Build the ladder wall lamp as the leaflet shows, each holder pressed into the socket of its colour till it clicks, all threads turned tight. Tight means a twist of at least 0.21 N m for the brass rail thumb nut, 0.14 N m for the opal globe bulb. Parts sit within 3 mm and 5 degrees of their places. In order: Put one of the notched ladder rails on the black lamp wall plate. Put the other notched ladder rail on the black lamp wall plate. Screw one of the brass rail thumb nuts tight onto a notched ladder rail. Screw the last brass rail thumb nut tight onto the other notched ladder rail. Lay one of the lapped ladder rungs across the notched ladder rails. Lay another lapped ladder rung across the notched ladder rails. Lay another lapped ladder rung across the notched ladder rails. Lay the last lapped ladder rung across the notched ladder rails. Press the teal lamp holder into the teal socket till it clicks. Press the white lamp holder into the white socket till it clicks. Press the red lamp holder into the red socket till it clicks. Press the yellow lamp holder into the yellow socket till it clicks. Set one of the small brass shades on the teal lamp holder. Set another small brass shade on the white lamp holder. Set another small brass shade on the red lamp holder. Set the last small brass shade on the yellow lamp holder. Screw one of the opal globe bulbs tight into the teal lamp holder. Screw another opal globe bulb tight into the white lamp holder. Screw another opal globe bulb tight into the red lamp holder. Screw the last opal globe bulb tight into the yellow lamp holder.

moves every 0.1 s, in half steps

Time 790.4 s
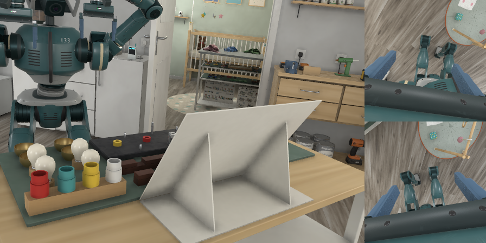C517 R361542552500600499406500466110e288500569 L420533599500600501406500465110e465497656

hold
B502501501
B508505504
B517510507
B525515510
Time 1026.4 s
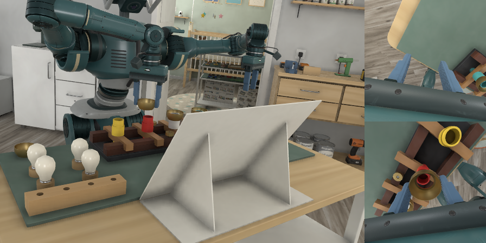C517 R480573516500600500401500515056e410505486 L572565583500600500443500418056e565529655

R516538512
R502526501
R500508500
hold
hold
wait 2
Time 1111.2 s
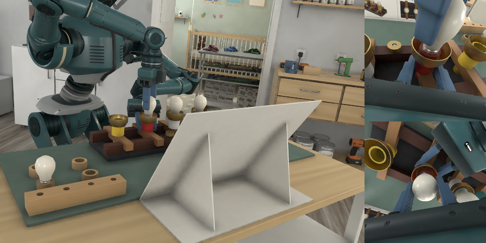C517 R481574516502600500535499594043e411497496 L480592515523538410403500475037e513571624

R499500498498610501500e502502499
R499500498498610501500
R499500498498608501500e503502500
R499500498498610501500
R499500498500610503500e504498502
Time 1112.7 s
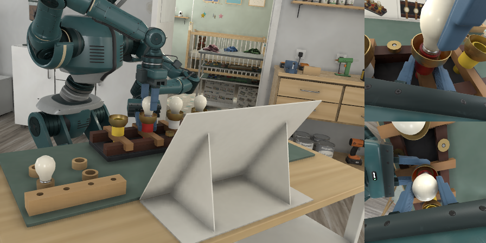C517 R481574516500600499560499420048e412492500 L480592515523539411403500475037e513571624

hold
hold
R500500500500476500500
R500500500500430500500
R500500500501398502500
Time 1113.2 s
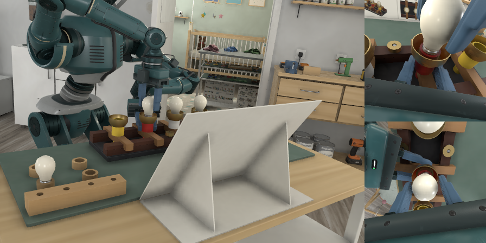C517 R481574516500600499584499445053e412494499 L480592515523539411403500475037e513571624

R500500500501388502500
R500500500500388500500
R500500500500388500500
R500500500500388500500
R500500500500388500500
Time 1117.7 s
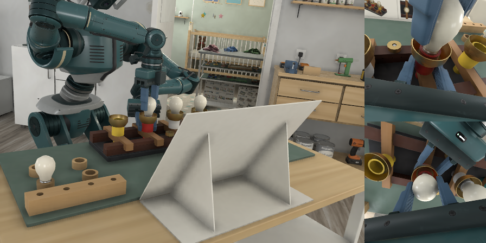C517 R481575516501600500556499583043e411506491 L480592515523539411403500475037e513571624

R500500497498616501500
R499500498498616501500e502476513
R499500498498614501500
R499500498498616501500
R499500498498616501500
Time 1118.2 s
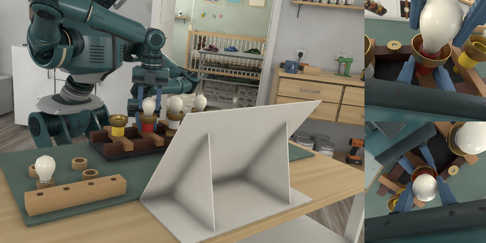C517 R481575516501600499599499489043e411500494 L480592515523539411403500475037e513571624

R500500500500616500500e505472521
R500500500501616502500
R500500500501614502500
R500500500500590500500
R500500500500544500500
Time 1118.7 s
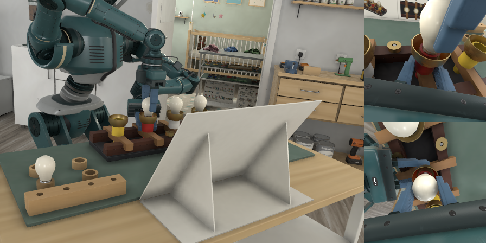C517 R481575516501600499550499413043e412494499 L480592515523539411403500475037e513571624

hold
hold
R500500500500500500510
hold
hold
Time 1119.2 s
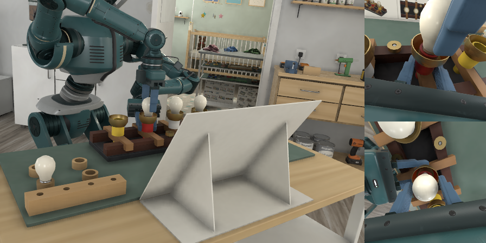C517 R481575516501600499548499412053e412493500 L480592515523539411403500475037e513571624

hold
R500500500500492500500
R500500500500452500500
R500500500500410500500
R500500500500392500500
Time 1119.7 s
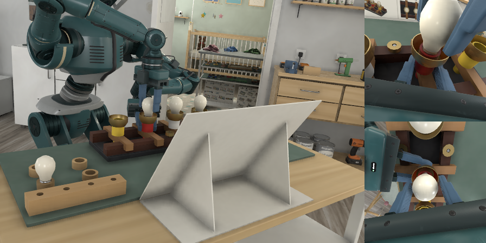C517 R481575516501600499581499442053e412496498 L480592515523539411403500475037e513571624

R500500500500388500500e497520485
R500500500500386500500
R500500500500386500500
R499502498500390500500
R500500500500390500500
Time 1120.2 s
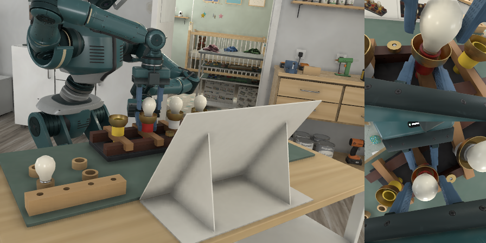C517 R481575516501600500591499542053e411502493 L480592515523539411403500475037e513571624

R500500500500388500500e499516491
R500500500500386500500
R500500500500386500500
R500500500500388500500
R500500500499388498500e501514494
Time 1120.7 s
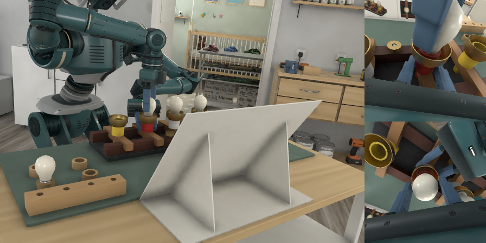C517 R481575516500600500508500600053e411508491 L480592515523539411403500475037e513571624

R500500500500388500500
R500500500500388500500
R500502500500386500500
R500500500500386500500e499512496
R500500500500388500500
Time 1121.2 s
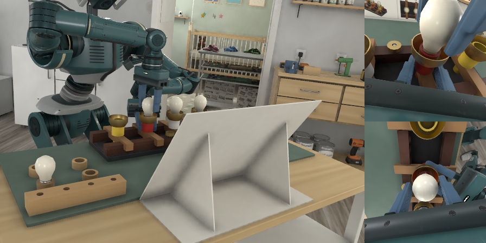C517 R481575516500600500417500555053e411512489 L480592515523539411403500475037e513571624

R500500500500388500500
R500500500500388500500e502514496
R500500500501388502500
R500500500500386500500
R500500500500386500500e498508497
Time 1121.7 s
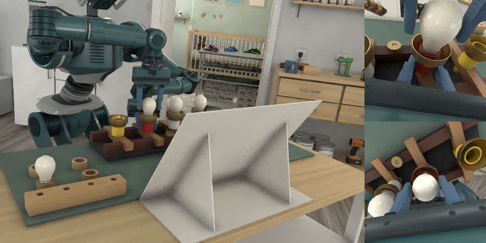C517 R481575516500600500411500455053e411516488 L480592515523539411403500475037e513571624

R500500500500388500500
R500500500500388500500
R500500500500396500483
R500500500500436500500
R500502500500476500500
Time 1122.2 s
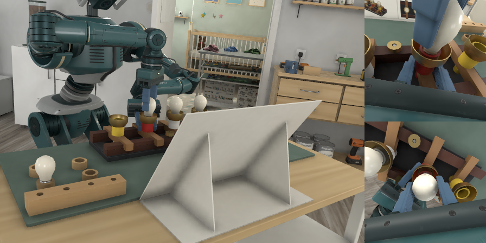C517 R481575516501600500472500404044e411519487 L480592515523539411403500475037e513571624

R500502500500496500500
R500502500500508500500e502492503
R500502500498548501500e500488503
R500502500500590500490
R500502500500608500500
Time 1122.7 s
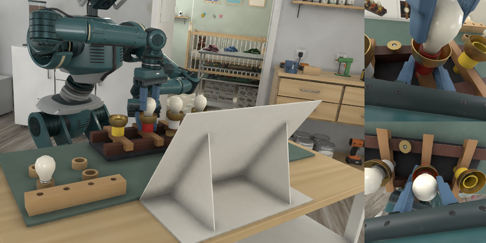C517 R481575516500600500433500426043e411517487 L480592515523539411403500475037e513571624

R500502500500610500500e501486504
R500502500500612500500
R500502500500612500500
R500502500500614500500
R500502500500612500500e498484504
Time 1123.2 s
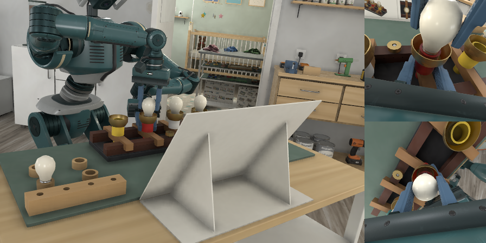C517 R481575516500600500402500521043e411515488 L480592515523539411403500475037e513571624

R500502500500612500500
R500502500500612500500
R500502500500612500500
R500502500500612500500e500482507
R500502500500614500500
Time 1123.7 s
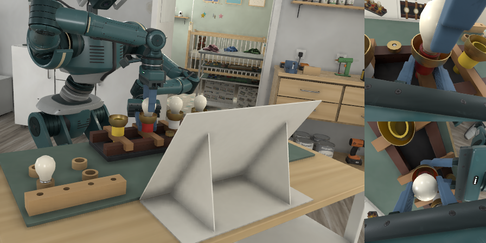C517 R481575516501600500471500596043e411510490 L480592515523539411403500475037e513571624

R500502500500612500500
R502502499500612500500
R502502499498612501500e502478510
R502502499498612501500
R500502500500614500500
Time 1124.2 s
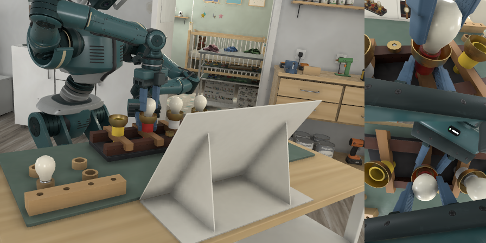C517 R481575516501600500569500573043e411506492 L480592515523539411403500475037e513571624

R500502500500614500500
R500502500498612501500e505476514
R500502500498614501500
R499502498500612500500
R499502498500612500500
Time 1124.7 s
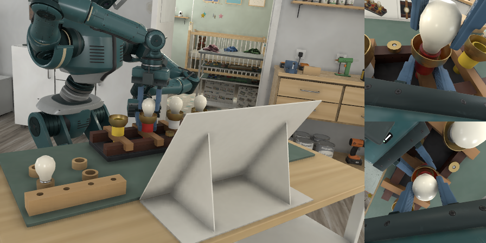C517 R481576516501600500597499476043e411500495 L480592515523539411403500475037e513571624

R500502500498614501500e507472520
R500502500498614501500
R500502500500604500500
R499502498500564500500
R500502500500524500500
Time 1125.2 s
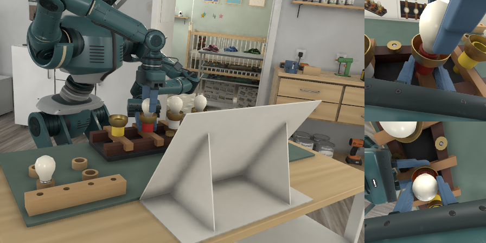C517 R481576516500600499549499413043e412494499 L480592515523539411403500475037e513571624

R500502500500504500500
hold
R500502500500500500510
hold
R500500500500498500500
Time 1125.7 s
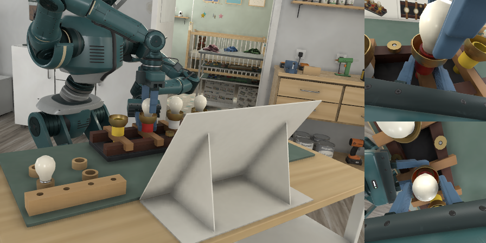C517 R481576516500600499548499412053e412494499 L480592515523539411403500475037e513571624

hold
R502498499500492500500
R502500499500456500500
R500500500500416500500
R498502501500400500500e495518486
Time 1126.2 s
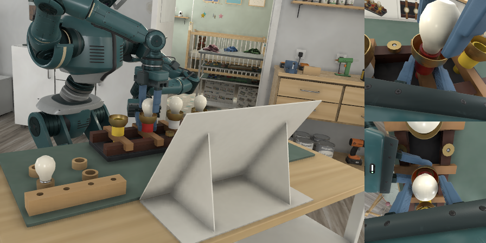C517 R481576516501600499580499440053e412497497 L480592515523539411403500475037e513571624

R500500500500396500500
R500500500500396500500
R500500500500394500500
R500500500500396500500
R500500500500394500500
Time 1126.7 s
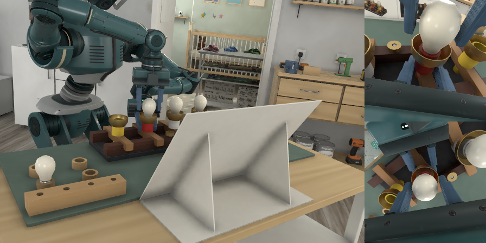C517 R481576516501600500595500533053e411503493 L480592515523539411403500475037e513571624

R500500500500396500500e500514493
R500502500500396500500
R500500500500396500500
R500500500500394500500
R500500500500396500500
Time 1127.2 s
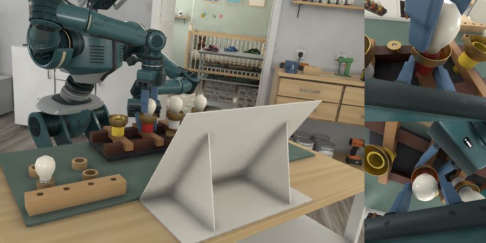C517 R481576516500600500525500597053e411508491 L480592515523539411403500475037e513571624

R500500500500396500500e499510496
R500500500500396500500
R500500500500402500483
R500502500500440500500
R500500500500480500500
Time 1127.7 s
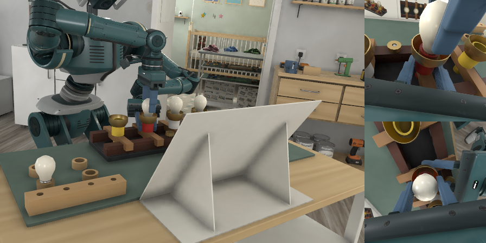C517 R481576516500600500452500588044e411511489 L480592515523539411403500475037e513571624

hold
R500500500500506500500
R500500500500540500500
R500500500500576500490
R500500500500592500500e500482507
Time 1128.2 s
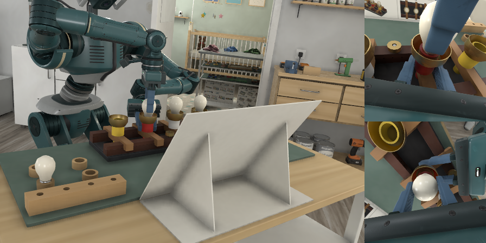C517 R481576516500600500488500599043e411510490 L480592515523539411403500475037e513571624

R500500500500596500500
R500500500500596500500
R500500500500596500500
R500500500500594500500
R500500500500594500500e501480509
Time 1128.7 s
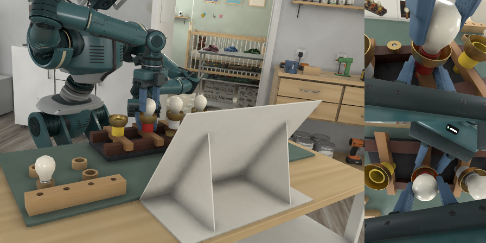C517 R481576516500600500569500572043e411506491 L480592515523539411403500475037e513571624

R500500500500594500500
R500500500500592500500
R500500500500574500500
R500500500500554500500
R500500500498546501500
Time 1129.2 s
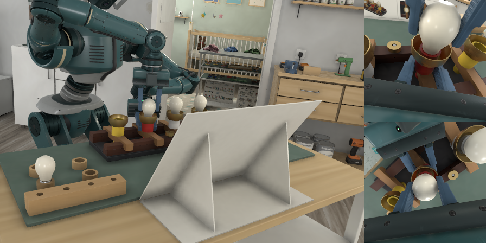C517 R481576516501600500599500512043e411502493 L480592515523539411403500475037e513571624

R502500499498544501500
R500500500500544500500e501486509 L500500500500498500500
R500500500499540498500
R500500500499528498500
R500500500500514500500
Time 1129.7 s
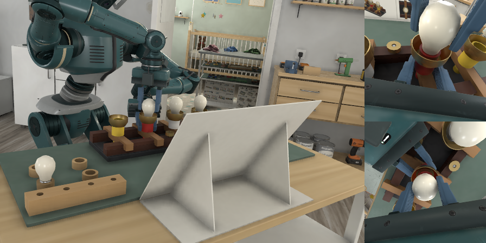C517 R481576516501600499598499483043e411500495 L480592515522539410403500476037e513571624

hold
hold
R500500500500504500514 L500500500500496500519
hold
hold
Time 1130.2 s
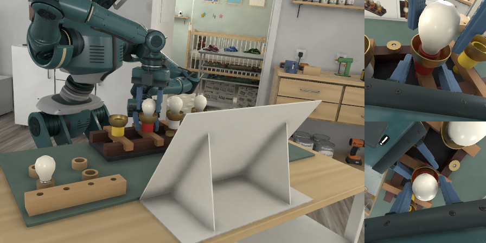C517 R481576516501600499598499481056e411500495 L480592515523539411403500475055e513571624

hold
hold
hold
R500488500 L497496510
R500464500 L494490526e509494513
R499438498500498500500 L492484537e512492521
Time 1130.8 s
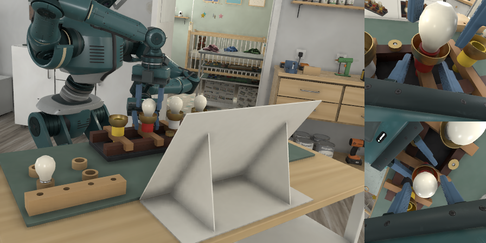C517 R481573516501600499598499481057e411499495 L479591518523539411403500475056e514571625

R497418495500494500500 L490482541e512494524
R488414479500480500500 L488482542e510498525
R473422458500460500500 L487484544e510498525
R460446440501444502500 L480482538e506500515
R455478429501434502500 L473482531e501500502
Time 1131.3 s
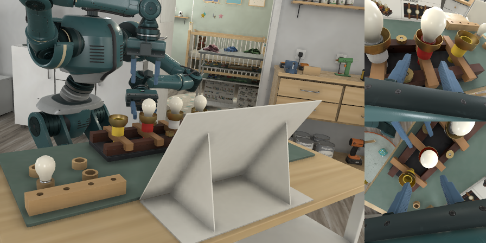C517 R476552508501600499600499508057e401495494 L476586529523539411403500475056e516570631

R452502421500428500504 L463486514e495504482
R449516421500424500500 L454492491e484508460
R450522422500424500500 L453496475
R451524424500426500500 L455500468
R450524422498426501500 L456502465
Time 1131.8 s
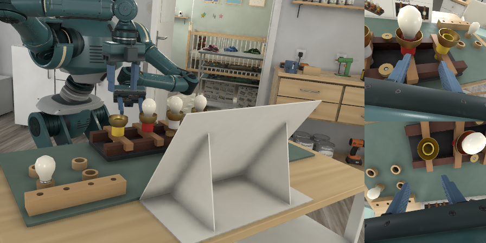C517 R462556486501600500572499570061e387506486 L465584527523539411403500475056e511572621

R450524422497426500500 L456502462
R453524423499426498500e459526490 L460502467e471504455
R450524422500426500500 L465502471e474500462
R450522422500426500500 L476500480e482500474
R450524422498426501500 L489502491
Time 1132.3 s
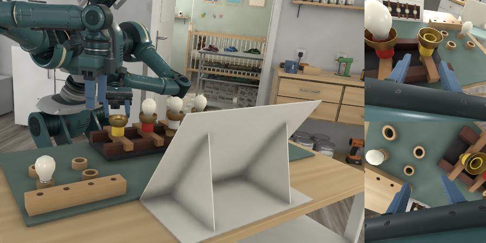C517 R449562465500600500511500599061e376514484 L455584518524538411403500474056e503573610

R452524421498424501500
R452524421500424500500
R451526424500426500500
R451532424499426498500
R454542427499430498500
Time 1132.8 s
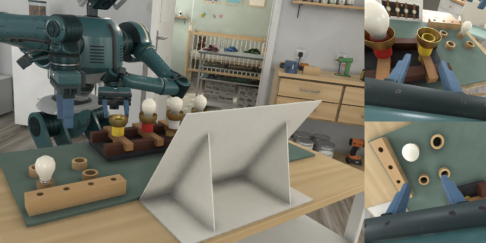C517 R435570444500600500444500583061e371520483 L454584518523538411403500475056e503573609

R458556434498438501500 L500500500
R472560454498456501500e503512498
R488552479498478501500
R498532497500492500500
R500516500500498500500
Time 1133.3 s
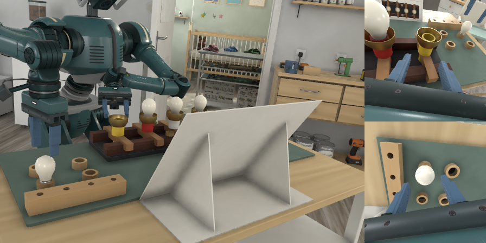C517 R429583434499600500420499560061e371524482 L454584518523538411403500475056e503574609

R502504499
hold
hold
R500514500
R500530500
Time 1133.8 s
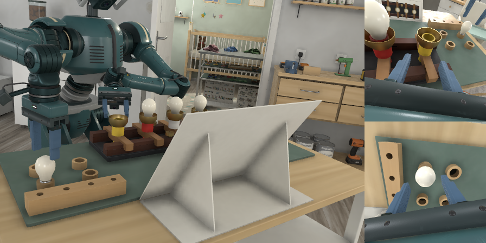C517 R429586434499600500420500560061e371525482 L454584518523538411403500475056e503573609

R498542501
R500546500
R500540500
R500528500
R500514500
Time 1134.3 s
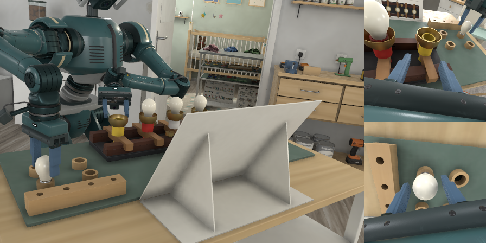C517 R429595434499600500420500560061e372528481 L454584518523538411403500475056e503573609

hold
hold
R500498500500502500460
R500498500500502500460
R500500500500500500460
